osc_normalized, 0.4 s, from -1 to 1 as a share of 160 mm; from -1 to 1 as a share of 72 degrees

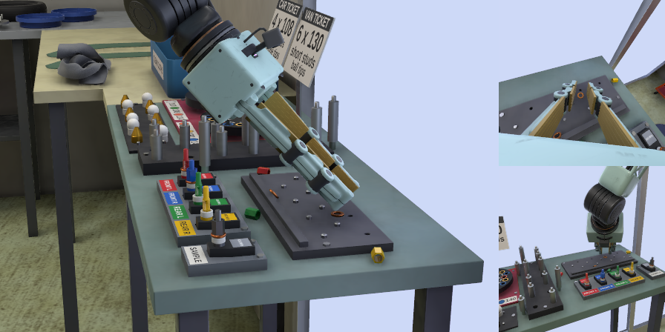R 602 -570 854, -35 -61 -70, -87 50 0, 29. Camera -410 -229 1208, 93 -20 -29, -21 -98 0

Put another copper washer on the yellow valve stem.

[0.000, -0.001, -0.087, 0.000, 0.000, 0.000, 0.67]
